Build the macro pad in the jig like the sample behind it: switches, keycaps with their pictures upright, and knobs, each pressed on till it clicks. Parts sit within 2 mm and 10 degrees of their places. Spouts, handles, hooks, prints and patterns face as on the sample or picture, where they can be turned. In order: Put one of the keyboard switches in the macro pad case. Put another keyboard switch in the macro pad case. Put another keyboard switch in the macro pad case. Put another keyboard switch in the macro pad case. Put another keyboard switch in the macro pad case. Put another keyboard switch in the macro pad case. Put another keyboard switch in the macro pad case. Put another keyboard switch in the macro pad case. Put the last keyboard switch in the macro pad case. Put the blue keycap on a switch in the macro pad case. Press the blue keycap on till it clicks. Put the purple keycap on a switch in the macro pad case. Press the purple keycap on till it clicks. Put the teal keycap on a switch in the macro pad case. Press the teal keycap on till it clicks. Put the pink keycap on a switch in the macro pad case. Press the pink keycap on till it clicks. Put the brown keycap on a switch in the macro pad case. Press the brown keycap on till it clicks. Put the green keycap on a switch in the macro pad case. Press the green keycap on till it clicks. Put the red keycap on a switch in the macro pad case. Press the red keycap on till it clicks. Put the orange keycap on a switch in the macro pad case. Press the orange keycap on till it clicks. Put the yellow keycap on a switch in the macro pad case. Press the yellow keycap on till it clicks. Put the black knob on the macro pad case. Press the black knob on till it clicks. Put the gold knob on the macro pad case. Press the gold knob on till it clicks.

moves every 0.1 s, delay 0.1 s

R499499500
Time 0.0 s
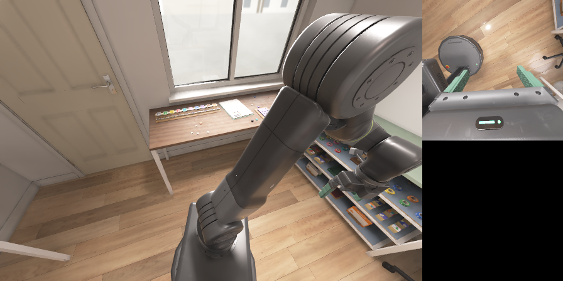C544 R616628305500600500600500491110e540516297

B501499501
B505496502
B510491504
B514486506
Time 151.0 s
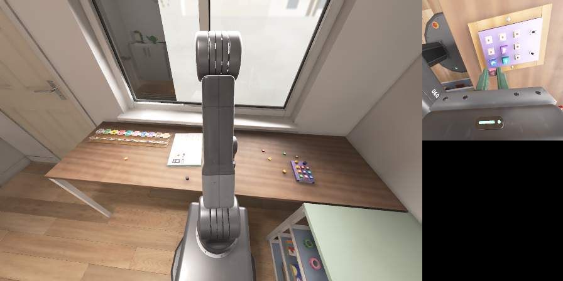C544 R515673357500600500514500599017e499525340

R487507503
R496505501500499500500
hold
hold
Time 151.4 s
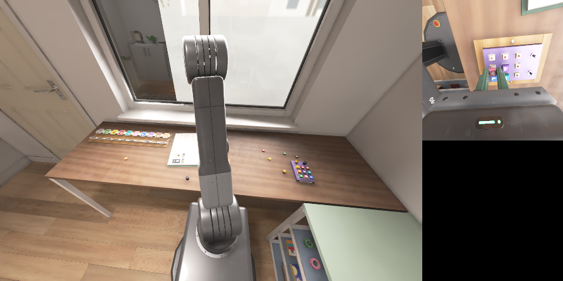C544 R510675358500600500508500600017e496526343

hold
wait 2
R501500499
hold
hold
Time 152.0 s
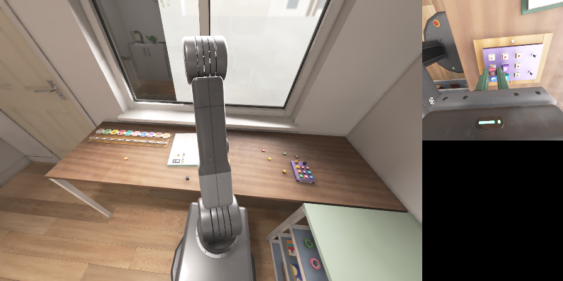C544 R510676358500600500509500600017e496527343

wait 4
R500503500
R500506500
R500507500
R500506499
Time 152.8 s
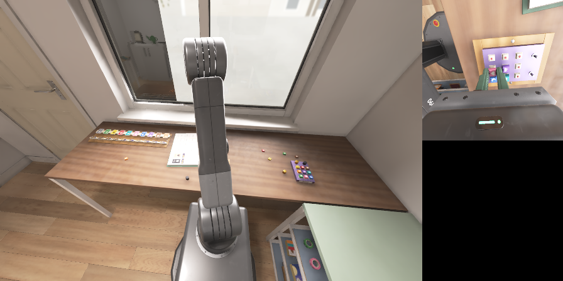C544 R510677358500600500509500600017e495528345

R500506499
R500505499
R500503499
hold
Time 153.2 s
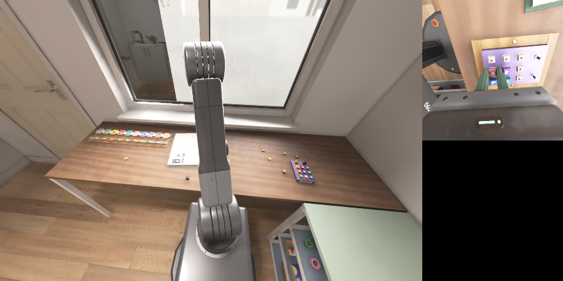C544 R510680358500600500509500600017e495530348

hold
R501502500500500500510
R501502500500500500505
hold
hold
R500502499
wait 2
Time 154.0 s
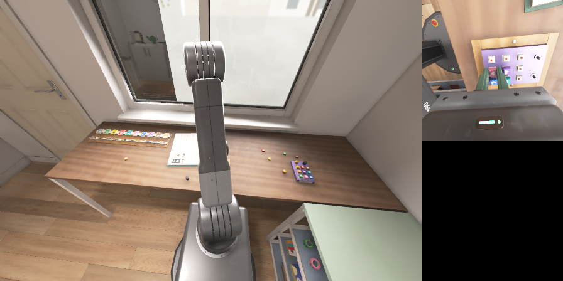C544 R510680358500600500509500600017e495530348

hold
R500498500
R500493500
R500490499
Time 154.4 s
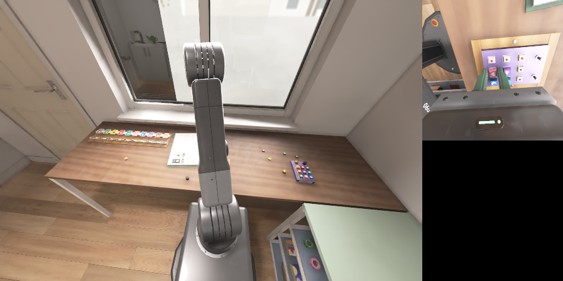C544 R510680358500600500509500600022e495530348

R500491499
R500494500
hold
hold
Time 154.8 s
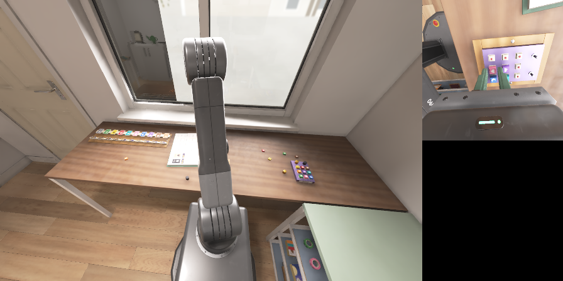C544 R510676358500600500509500600022e495527344

R501500499500500500478
hold
hold
hold
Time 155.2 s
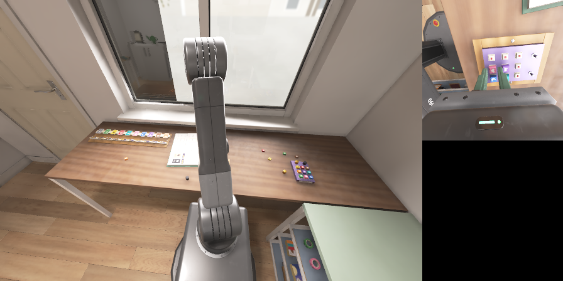C544 R510676358500600500509500600021e496527344

hold
hold
hold
R500503500
R500507500
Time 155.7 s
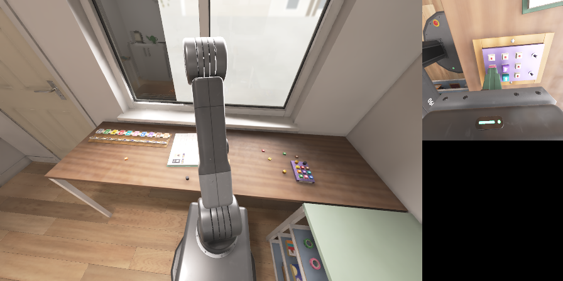C544 R510676358500600500509500600000e496527344

R500509499
R500510499
R500512499
hold
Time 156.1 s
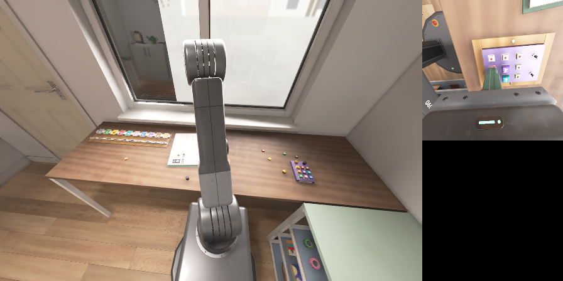C544 R510678359500600501508499600000e495529346

R500507499
R500502499
R500501499
hold
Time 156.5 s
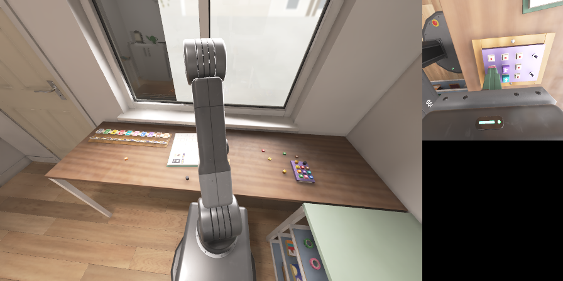C544 R510677358500600500509500600000e495528345

hold
R500498499
R501494499
R504489500500501500500
R509487502500503500530
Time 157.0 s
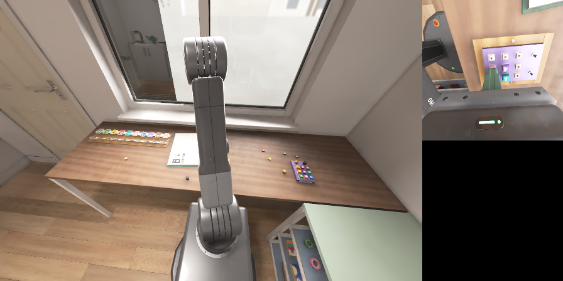C544 R510676358500600500509500600000e496527344

R521491506500508500500
R534496510500512500500
R544499513500515500500
R550500514500517500500
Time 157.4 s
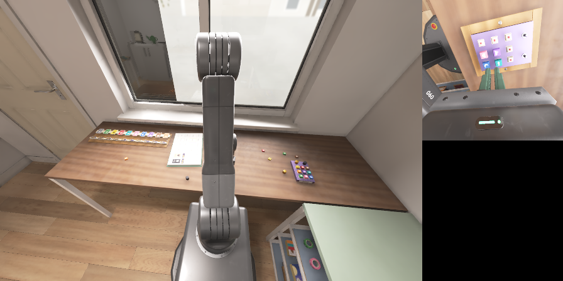C544 R522672362500600500523500597018e504525341

R553500515500517500500
R553500515500517500500
R553499515500518499500
R553499515500518499500
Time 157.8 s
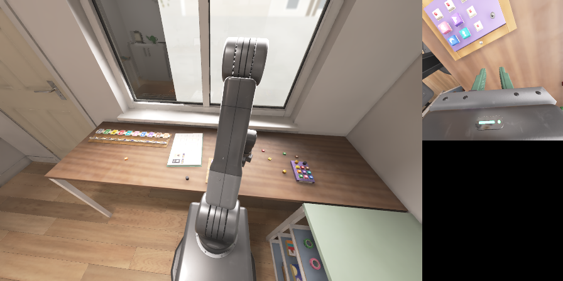C544 R545672369499600500548501588030e519527343

R553500515500517499500
R553500515500517499500
R553500515500517499500
R553500515500517499500
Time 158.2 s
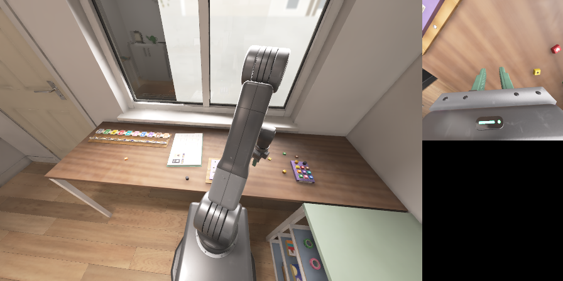C544 R568672376499600500569501572030e534532345

R552499515500517500500
R552499515500518500500
R552499515500518499500
R552499515500517499500
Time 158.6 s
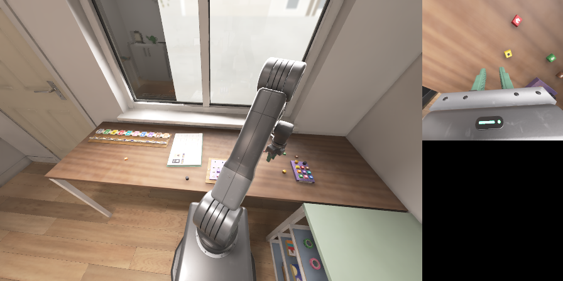C544 R592673383499600500586501551030e547539347

R552499515501517499500
R552500514501517499500
R552500515500517499500
R552499515500517499500
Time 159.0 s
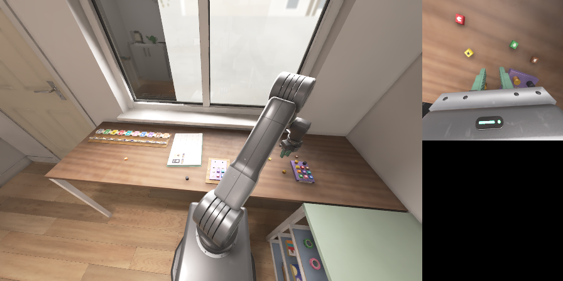C544 R616673390500600500597500526030e559549350

R549500514500517500500
R545502513501516500500
R535506510501513499500
R524508506500509499500
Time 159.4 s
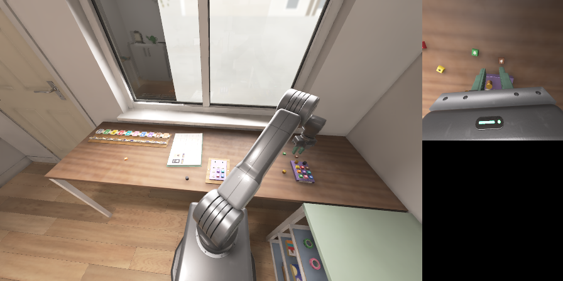C544 R637674396499600500600501501030e570564352

R512508503
R503506501
R499502500
hold
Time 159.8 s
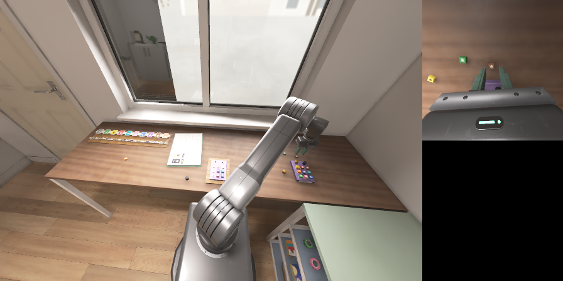C544 R642677397500600500600500495030e574572354

hold
hold
hold
R498498499
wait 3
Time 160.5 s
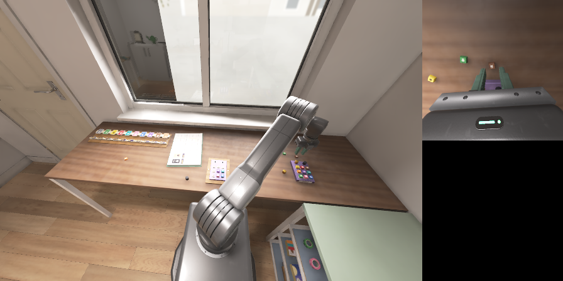C544 R642677398500600500600500496030e574571354

R498504500500499500500
R498510500500498500500
R498514500500497500500
R498514500500497500500
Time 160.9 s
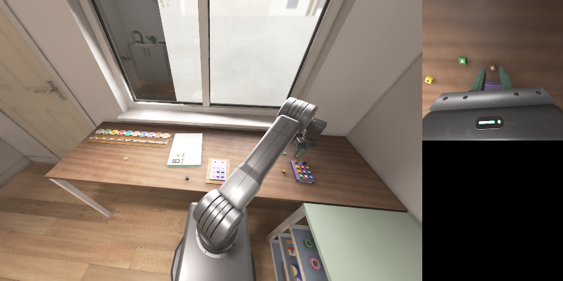C544 R641680398500600500600500498030e575573354

R499512500
R499508500
R499504500
R499503499
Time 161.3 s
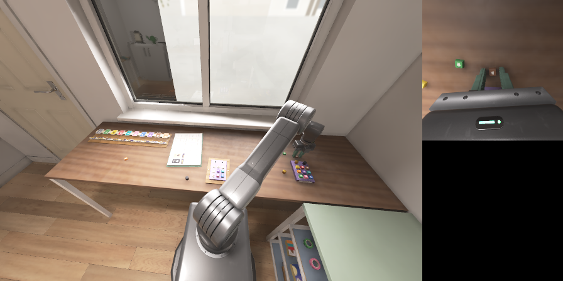C544 R641685398500600500600500500030e575576356

hold
R499500499
R499500499500500500470
hold
hold
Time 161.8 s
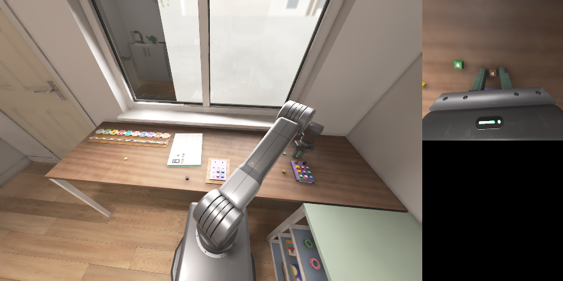C544 R641686398500600500600500500030e576577356

hold
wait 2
R499498499
R498494499
R494485499500498500500
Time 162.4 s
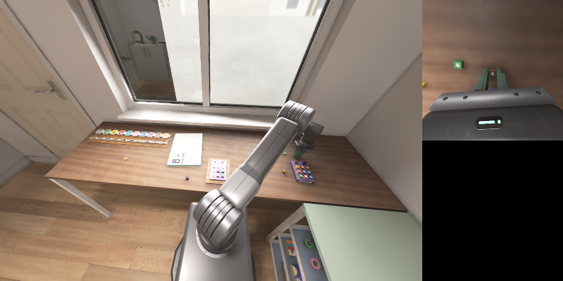C544 R641686398500600500600500500017e576577356

R487477497500495500500
R475473494500491500500
R462475492500487500500
R453481491500484500500
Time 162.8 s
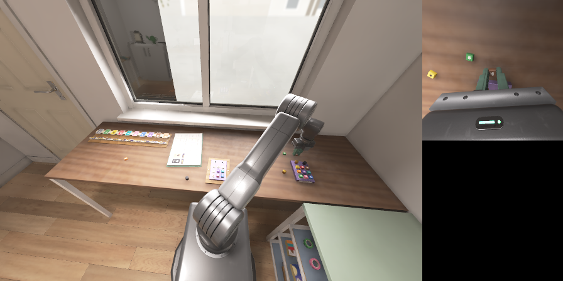C544 R635678397500600500600500508017e571567354

R449489490500483500500
R448495489500482500500
R447498489500482500500
R446499489500483500500
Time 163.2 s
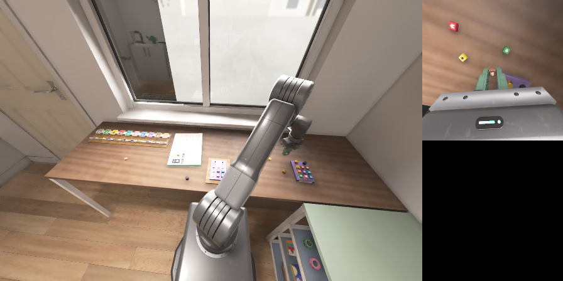C544 R614672393500600500594500533017e559551351

R447499489500483501500
R447499489500482501500
R447499489500482500500
R447499489500482500500
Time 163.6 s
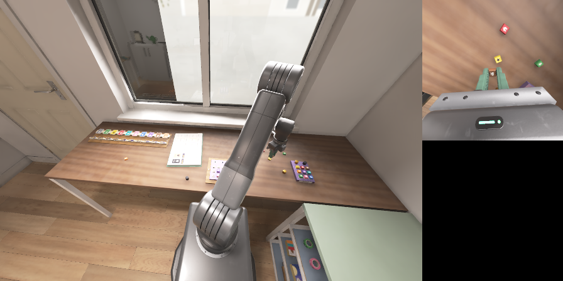C544 R590672388500600500582500558017e546541350

R447499490500483501500
R447499490500483501500
R447499489500482500500
R447499489500482500500
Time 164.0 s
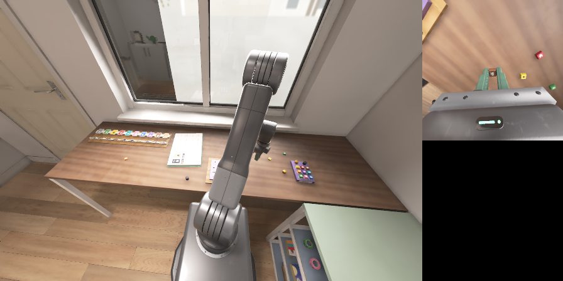C544 R567672383500600500563500578017e533534348

R447500489500483500500
R447500489500483501500
R447499489500482501500
R449499490500482500500
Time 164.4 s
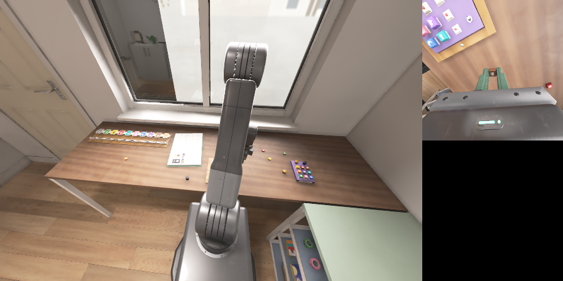C544 R543672379500600500540500592017e519530347

R451500490500483500500
R459502491500486501500
R470506493500489501500
R482507496500493501500
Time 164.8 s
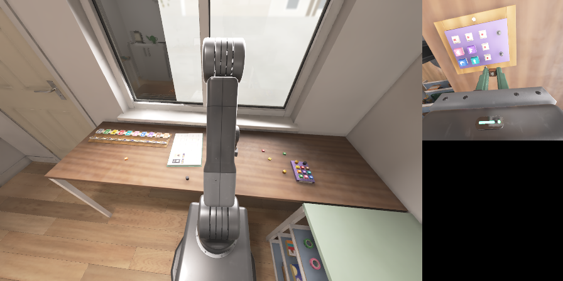C544 R523673375501600500515500599017e506528345

R492506498
R499503499
R501501500500500500500
hold
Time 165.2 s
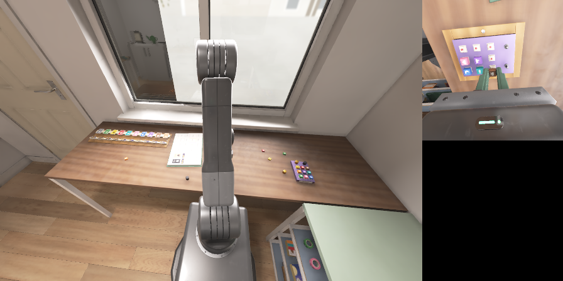C544 R518675373500600500509500600017e503529347

hold
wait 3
R501500499
hold
hold
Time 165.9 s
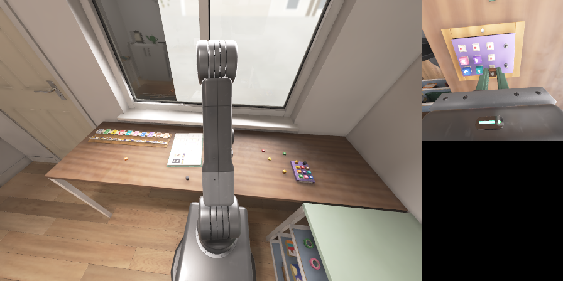C544 R518676374500600500509500600017e503529348

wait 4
R500503499
R499506498
R499507498
R500506499
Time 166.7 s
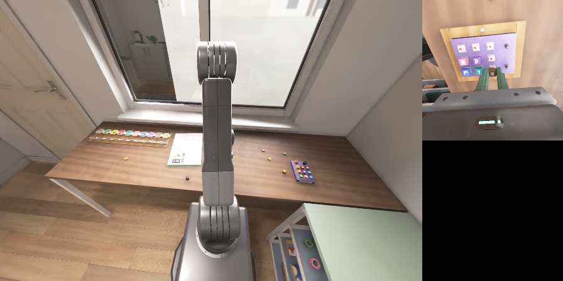C544 R518677373500600500509500600017e503530349

R500505500
R500505500
R500503499
hold
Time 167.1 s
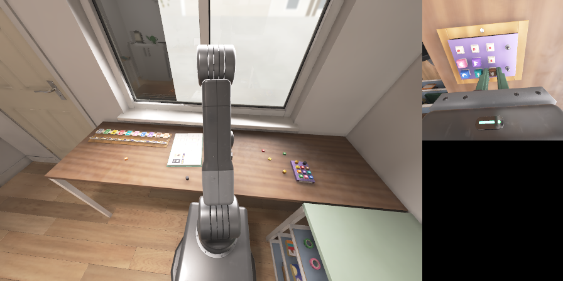C544 R518680373500600500509500600017e502532352

hold
R500502499500500500510
R500502499500500500505
hold
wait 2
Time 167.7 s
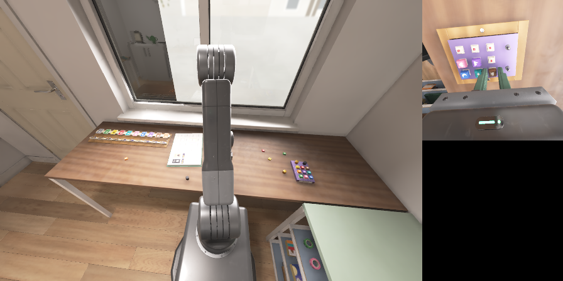C544 R518680374500600500509500600027e502532352

hold
R500496499
R500491499
R501489499
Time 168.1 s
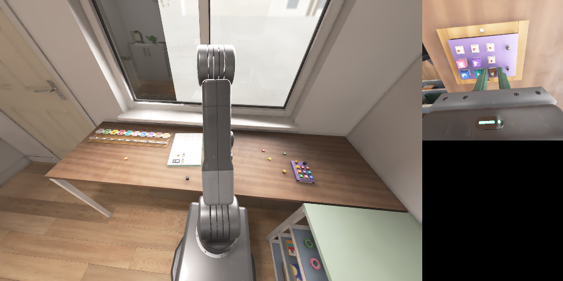C544 R518679373500600500509500600022e502532351

R501492499
R501496500
hold
hold
